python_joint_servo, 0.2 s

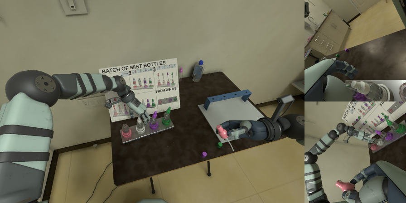R joints 156 43 -32 124 -73 -56 52, 309 -193 340, -47 82 32, 53 55 -64, 7, tips 14 27 105, 14 55 105, 5 37 53, -8 36 47. L joints 113 12 28 74 -9 -58 -103, 507 64 114, -3 -1 -100, 44 90 -2, 66, tips 12 1 104, 20 -78 105, 5 -79 105, -8 -34 55. Torso joints 665. Base. Head 0 48. Camera 133 -1 661, 67 0 -75, 0 -100 0
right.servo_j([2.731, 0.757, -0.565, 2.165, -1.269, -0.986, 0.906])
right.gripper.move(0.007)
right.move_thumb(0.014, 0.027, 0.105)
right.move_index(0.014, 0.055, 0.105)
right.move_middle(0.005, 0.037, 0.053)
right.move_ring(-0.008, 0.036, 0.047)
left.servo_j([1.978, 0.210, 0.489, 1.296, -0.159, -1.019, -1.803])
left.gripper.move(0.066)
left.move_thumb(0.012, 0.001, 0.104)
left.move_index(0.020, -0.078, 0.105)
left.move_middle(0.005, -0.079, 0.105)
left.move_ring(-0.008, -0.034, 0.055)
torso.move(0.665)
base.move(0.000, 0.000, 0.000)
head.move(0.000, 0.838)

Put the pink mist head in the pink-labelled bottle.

right.gripper.move(0.000)
right.move_thumb(0.015, 0.042, 0.100)
right.move_index(0.015, 0.040, 0.100)
left.move_thumb(0.013, 0.000, 0.104)
left.move_middle(0.005, -0.078, 0.105)
